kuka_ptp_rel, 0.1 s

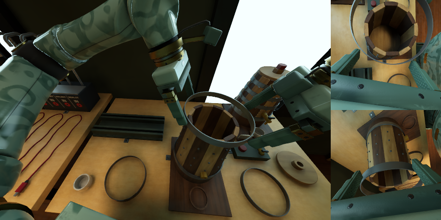R joints 106 52 -63 126 -103 108 -39, 399 -138 310, 6 39 -92, -99 12 -1, 109. L joints 110 30 -70 113 -102 102 142, 414 21 315, -3 -41 -91, -100 6 1, 108. Torso joints 239. Base. Head 15 45. Camera 188 20 515, 68 18 -71, 25 -97 0

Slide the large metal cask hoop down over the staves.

R: PTP_REL {A1 -0.85, A2 0.04, A3 -0.84, A4 0.89, A5 -1.12, A6 -0.49, A7 0.49}
R: GRIP(105.4)
L: PTP_REL {A1 -2.09, A2 1.12, A3 -0.17, A4 1.64, A5 -0.90, A6 -1.79, A7 0.79}
L: GRIP(104.9)
